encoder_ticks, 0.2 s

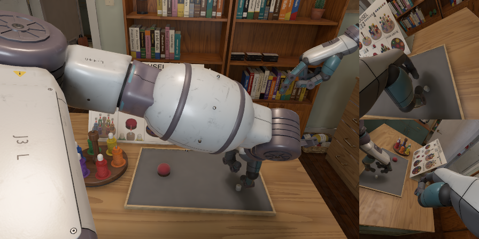R joints 131 53 -74 86 111 -78 -32, 802 -261 251, 0 0 -100, 39 92 0, 0, tips 44 96 117, 40 136 150, 8 50 80. L joints 146 26 -111 123 62 -83 114, 659 -23 56, 0 0 -100, -97 -23 0, 11, tips 24 -36 133, 26 -80 135, 8 -54 93. Torso joints 280. Camera 181 204 530, 86 -10 -50, -10 -99 3
3535,2656,1207,3031,3313,1158,1686,0,44,96,117,40,136,150,8,50,80,3704,2342,780,3447,2758,1101,3348,11,24,-36,133,26,-80,135,8,-54,93,280

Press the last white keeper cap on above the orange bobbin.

3536,2656,1208,3031,3313,1158,1687,0,44,96,117,40,136,149,8,49,80,3693,2339,774,3448,2742,1108,3358,11,25,-36,133,26,-80,135,8,-54,93,279
